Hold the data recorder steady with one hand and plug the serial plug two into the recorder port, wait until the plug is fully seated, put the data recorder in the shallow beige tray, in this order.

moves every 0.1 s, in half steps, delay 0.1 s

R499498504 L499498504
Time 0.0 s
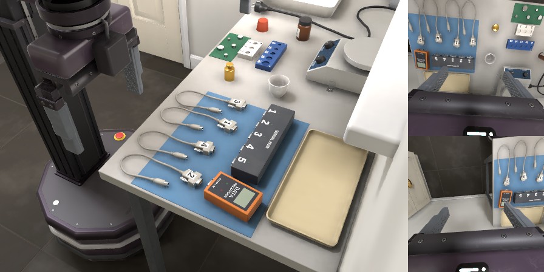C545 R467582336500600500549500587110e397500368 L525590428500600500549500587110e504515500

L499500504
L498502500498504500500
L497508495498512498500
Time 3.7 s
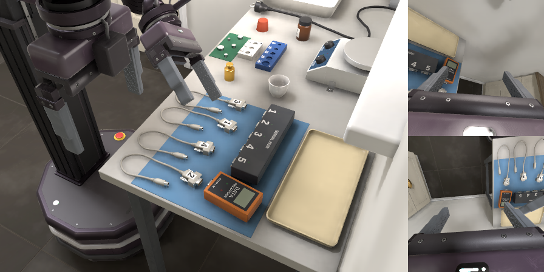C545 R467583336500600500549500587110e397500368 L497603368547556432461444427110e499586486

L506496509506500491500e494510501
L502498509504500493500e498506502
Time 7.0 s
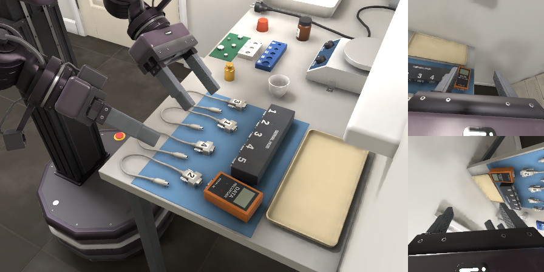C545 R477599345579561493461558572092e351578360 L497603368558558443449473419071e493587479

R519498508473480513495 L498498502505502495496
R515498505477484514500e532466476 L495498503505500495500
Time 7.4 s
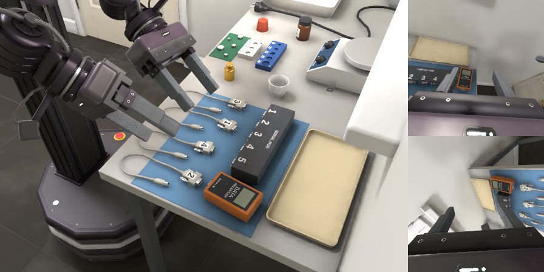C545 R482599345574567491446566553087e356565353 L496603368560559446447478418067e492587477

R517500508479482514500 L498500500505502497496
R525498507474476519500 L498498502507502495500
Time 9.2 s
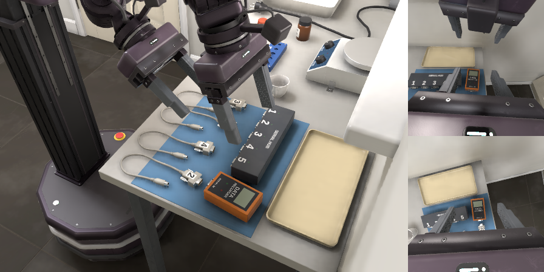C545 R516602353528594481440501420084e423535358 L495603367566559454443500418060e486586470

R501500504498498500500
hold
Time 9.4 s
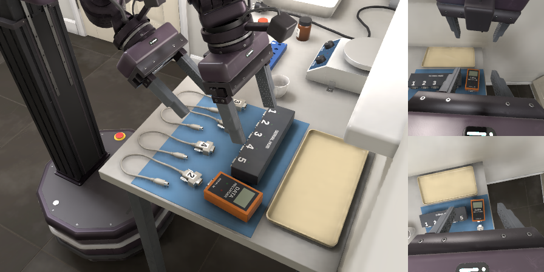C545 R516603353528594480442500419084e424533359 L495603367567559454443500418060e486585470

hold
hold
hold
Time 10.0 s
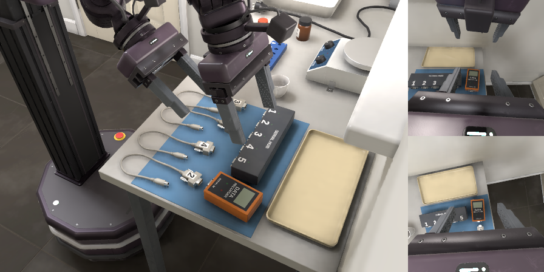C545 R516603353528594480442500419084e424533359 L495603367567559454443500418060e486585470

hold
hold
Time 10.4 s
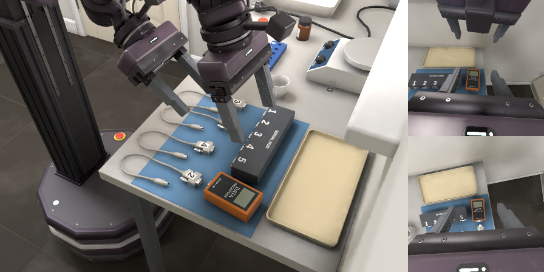C545 R516602353528594480442500419084e424533359 L495603367567559454443500418060e486586470

R499514504e505518503 L500516502e502512498
R499526504e505532503 L499528504e500526498
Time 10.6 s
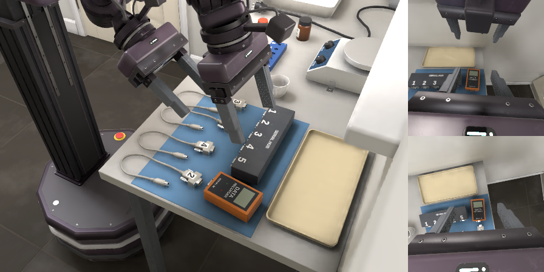C545 R516604353528594480442500419084e424533359 L495604367566559454443500418060e486586470

R500538502e505542503 L499538504e502536498
R500548502e504548501 L500546502e502538500
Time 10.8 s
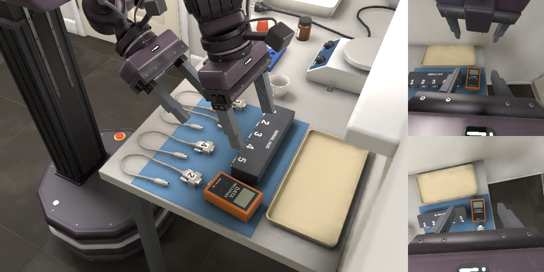C545 R516606353528594480442500419084e424537359 L495607367567559454443500418060e486589470

R499550504e504548501 L500548502e504536501
R497546504e504548501 L499546504e504536501
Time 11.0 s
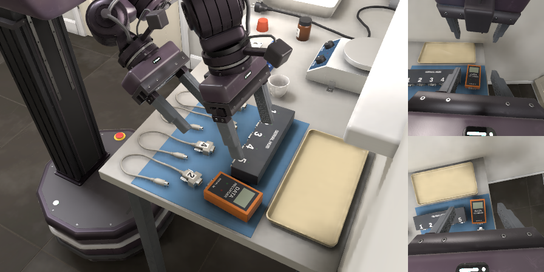C545 R516612353528594480442500419084e424542359 L495612367566559454443500418060e486594470

R498540502e504546501 L499542504e502536498
R498538502e504544503 L497538504e500538498
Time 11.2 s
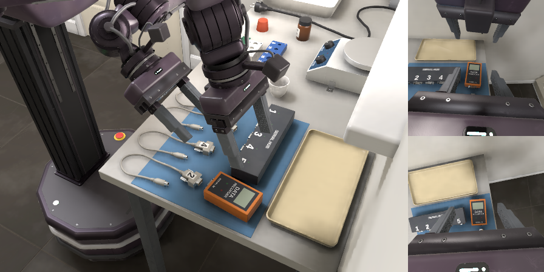C545 R516618353528594480442500419084e424547359 L495619367567559454443500418060e487598471

R499538504e505542503 L497538504e500540498
R499542504e505544503 L499540504e502540500
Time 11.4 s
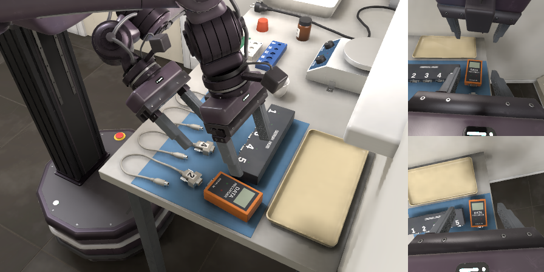C545 R516623353528594480442500419084e424552359 L495624367567559454443500418060e487603470

R499540504e505544503 L500540502e502538498
R498540502e504544501 L500540502e500538498
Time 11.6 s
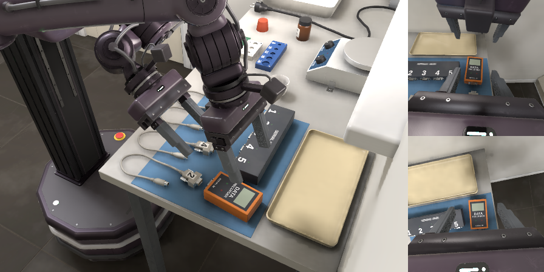C545 R516628353528594480442500419084e424556359 L495628367567559454443500418060e487608471

R498540502e504546501 L499540504e502538498
R500538502e504544501 L499538504e502538498
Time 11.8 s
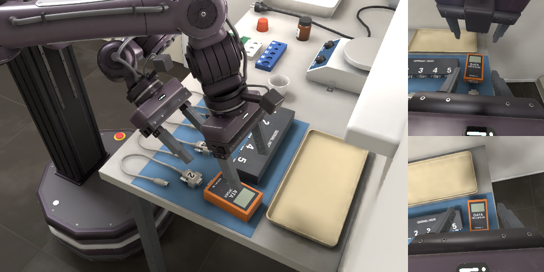C545 R516633353528594480442500419084e424561359 L495633367567559454443500418060e487613470

R499538504e505542503 L500536502e500538498
R499532504e505540503 L500532502e498540498
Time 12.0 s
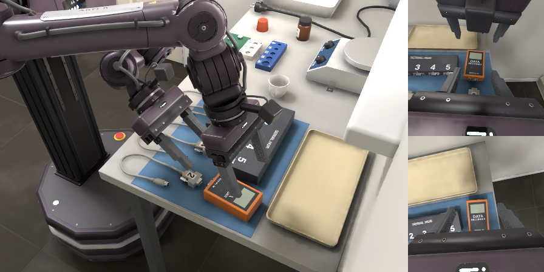C545 R516637353528594480442500419084e424566359 L495638367567559454443500418060e487617470

R499520504e504532503 L497520504e498532498
R500506502 L497508504e498514498
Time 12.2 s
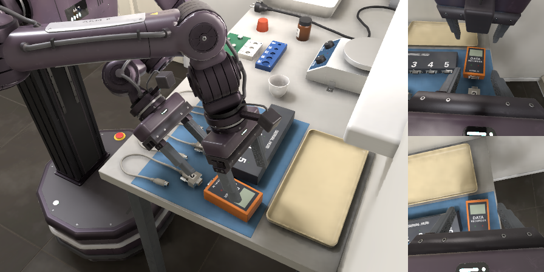C545 R516641353528594480442500419084e424570359 L495641367567559454443500418060e486622470

hold
hold
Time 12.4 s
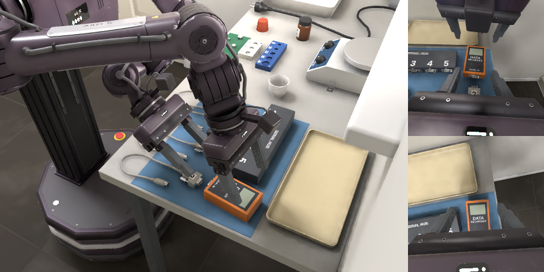C545 R516641353528594480442500419084e424572359 L495642367567559454443500418060e486625470

hold
hold
R495508505500500500497 L497504504
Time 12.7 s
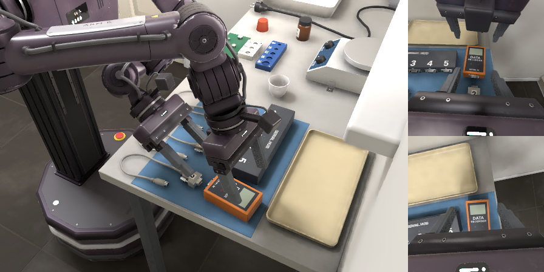C545 R516641353528594480442500419084e424572360 L495642367567559454443500418060e486624470

R491516506500500500488e496502497 L495510505500500500494
R486530509e495506495 L492522509
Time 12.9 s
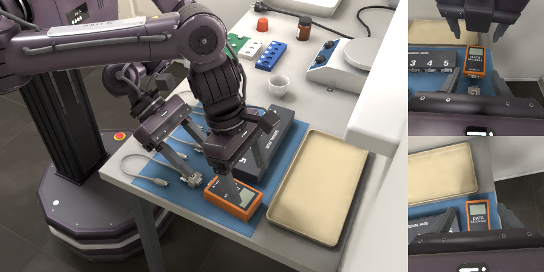C545 R516642353528594480442500419084e424572359 L495642367567559454443500418060e486624470

R483540511500500500484 L488532510500502500489
R486542509 L487538512
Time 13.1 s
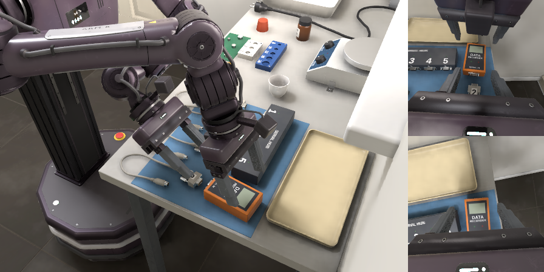C545 R515645354528594480442500419084e423572359 L494644368567559454443500418060e486625471

R489536506 L488538510500502500487
R495530505 L490536508
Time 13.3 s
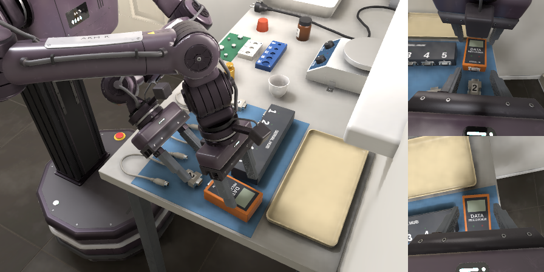C545 R513650355528594480442500419068e422574357 L492649369566559453442500418049e487625472

R497526504 L494530507
R498522502 L497524504
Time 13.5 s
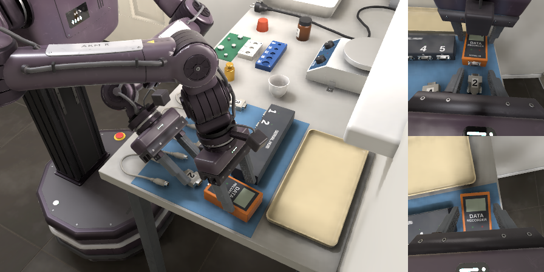C545 R513653355528594480442500419068e422576357 L491653369566559453442500419047e488625473

R500520502 L499516504
R500514502 L499510504
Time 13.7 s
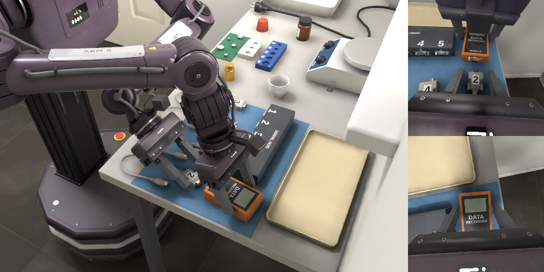C545 R512656355528594480442500419068e422577357 L491656369566559453442500419047e489625473

R499506504 L498504502
R499502504 L498502502
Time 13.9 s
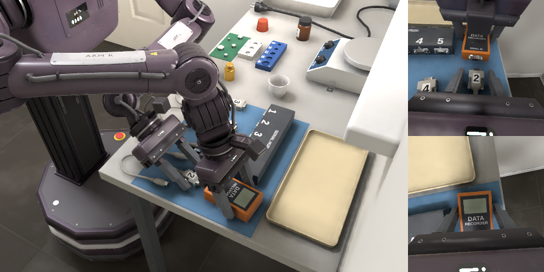C545 R512658355528594480442500419068e422578357 L491657370566559453442500419047e489625473

hold
L500498502
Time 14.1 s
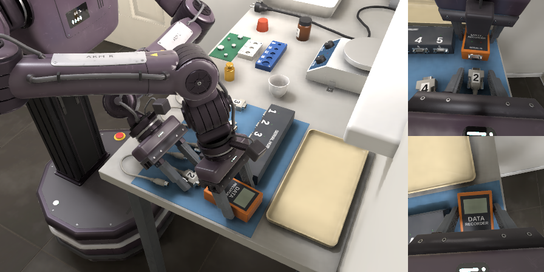C545 R512659355528594480442500419068e422578357 L491658369566559453442500419047e489625473

R500496502500500500460 L500498502500500500460
R500496502500500500460 L500498502500500500460
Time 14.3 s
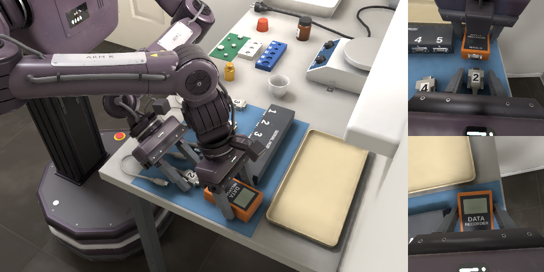C545 R512659355528594480442500419068e422578357 L491658369566559453442500419047e489625473

R500498502500500500460 L499498504500500500460
hold
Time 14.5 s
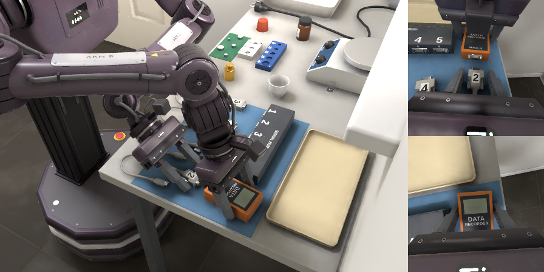C545 R513658355528594480442500419068e422578357 L491658369566559453442500419042e489625473

L500498502500500500465
R498498502500500500460
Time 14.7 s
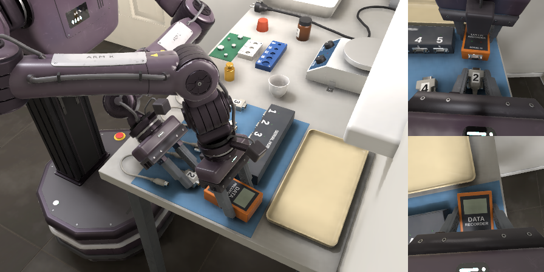C545 R513659355528594480442500419060e422578357 L491658370566559453442500419030e489625473

R498498502500500500490
R498498502500500500490
R498498502500500500490
hold
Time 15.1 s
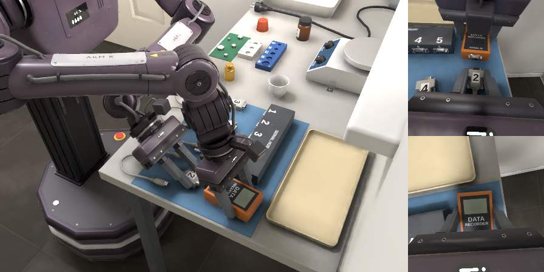C545 R513659355528594481442500418059e422578357 L491658369566559453442500419030e489625473

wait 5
L498498502
hold
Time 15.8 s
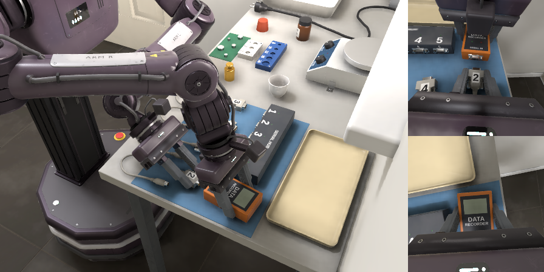C545 R512659355528594481442500419059e422578357 L491658369566559453442501419030e489625473

hold
hold
R496496497 L502494498
